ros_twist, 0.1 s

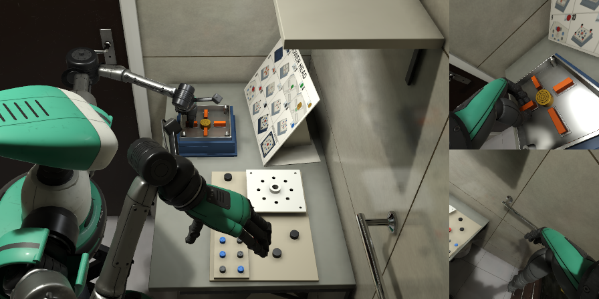R 439 -272 485, 0 0 -100, 100 0 0, 96, tips 15 -12 123, 21 106 124, 4 106 125, -13 107 122, -28 104 102. L 333 518 68, -1 3 -100, 3 -100 -3, 13, tips 15 -33 124, 23 -61 126, 7 -61 125, -10 -43 56, -22 -42 51. Base. Camera 427 -762 1154, 1 72 -69, 100 -1 1

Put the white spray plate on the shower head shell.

right_twist: {linear: {x: 0.000, y: 0.000, z: 0.000}, angular: {x: 0.00, y: 0.00, z: 0.00}}
right_gripper: {position: 0.096}
right_thumb: {thumb_x: 0.000, thumb_y: 0.000, thumb_z: 0.000}
right_index: {index_x: 0.000, index_y: 0.000, index_z: 0.000}
right_middle: {middle_x: 0.000, middle_y: 0.000, middle_z: 0.000}
right_ring: {ring_x: 0.000, ring_y: 0.000, ring_z: 0.000}
right_little: {little_x: 0.000, little_y: 0.000, little_z: 0.000}
left_twist: {linear: {x: 0.007, y: -0.009, z: 0.057}, angular: {x: 0.00, y: 0.01, z: -0.09}}
left_gripper: {position: 0.036}
left_thumb: {thumb_x: 0.000, thumb_y: 0.065, thumb_z: 0.000}
left_index: {index_x: 0.002, index_y: -0.060, index_z: 0.000}
left_middle: {middle_x: 0.000, middle_y: -0.060, middle_z: 0.000}
left_ring: {ring_x: 0.000, ring_y: 0.010, ring_z: 0.010}
left_little: {little_x: 0.000, little_y: -0.010, little_z: 0.000}
cmd_vel: {linear: {x: 0.000, y: 0.000}, angular: {z: 0.00}}
